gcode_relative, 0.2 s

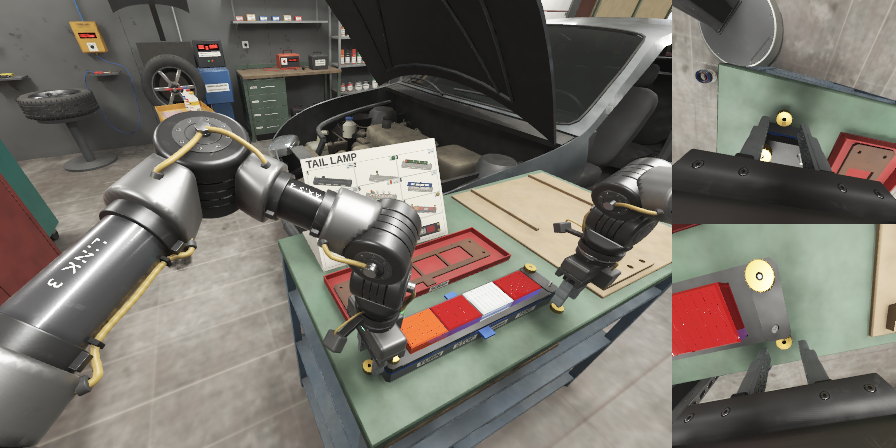R 613 -451 52, 0 0 -100, 52 -85 0, 40. L 421 -19 51, 0 0 -100, 85 52 0, 40. Base. Camera 137 10 556, 80 10 -59, 12 -99 0

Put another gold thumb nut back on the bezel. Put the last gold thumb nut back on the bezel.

T1 G91 G1 X-0.2 Y0.4 Z-17.1
T2 G91 G1 X0.5 Y-0.6 Z-16.7
